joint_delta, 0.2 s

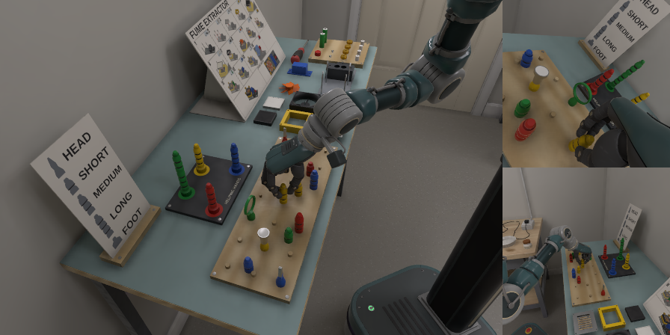R joints -15 18 -7 120 -6 -71 36, 405 -213 873, 0 -1 -100, 94 -33 0, 11, tips 15 34 124, 24 59 126, 6 60 125, -10 40 59, -21 40 53. Torso joints 840. Base. Camera 639 293 1487, -22 -69 -69, -93 36 -7

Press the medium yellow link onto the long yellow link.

R528519523524540453480489t501513496i498492497m500493497r500501499l500500499 B500500500
